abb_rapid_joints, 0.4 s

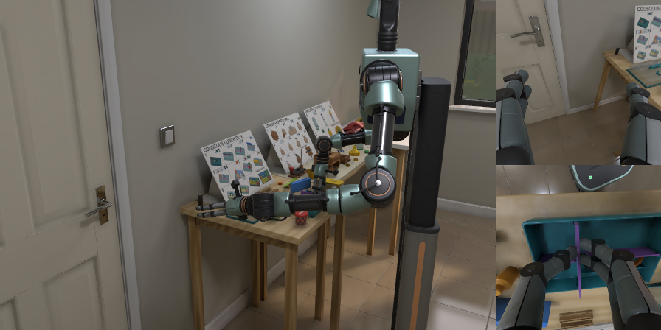R joints -28 27 111 28 -77 -62, 275 -324 905, 4 8 -100, 33 94 9, 0, tips 0 -8 145, 12 7 146, -12 6 146. L joints -6 36 88 105 -39 9, 560 312 1082, 75 -58 -32, -62 -78 -4, 126, tips 0 75 145, 12 -74 147, -12 -74 147. Torso joints 934. Base. Camera 161 1643 1661, 21 -93 -30, -98 -22 -1
T_ROB_R: MoveAbsJ [-28.5,26.8,110.9,28.2,-77.2,-62.3], vmax, fine, tool0;
T_ROB_R: g_MoveTo 0.0;
T_ROB_R: Set_thumb [0.0,-7.9,144.5];
T_ROB_R: Set_index [11.5,6.6,146.0];
T_ROB_R: Set_middle [-11.5,6.2,146.3];
T_ROB_L: MoveAbsJ [-5.8,35.6,88.3,105.0,-39.2,9.5], vmax, fine, tool0;
T_ROB_L: g_MoveTo 126.1;
T_ROB_L: Set_thumb [0.0,75.1,145.4];
T_ROB_L: Set_index [11.5,-74.1,146.5];
T_ROB_L: Set_middle [-11.5,-74.1,146.5];
Set_torso [934.1];
Set_base [0.0,0.0,0.0];

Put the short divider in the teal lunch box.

T_ROB_R: MoveAbsJ [-27.4,25.1,107.4,27.4,-76.0,-64.5], vmax, fine, tool0;
T_ROB_R: Set_thumb [0.0,11.5,134.0];
T_ROB_R: Set_index [11.5,-8.0,139.3];
T_ROB_R: Set_middle [-11.5,-8.9,138.7];
Set_base [0.0,0.1,0.0];
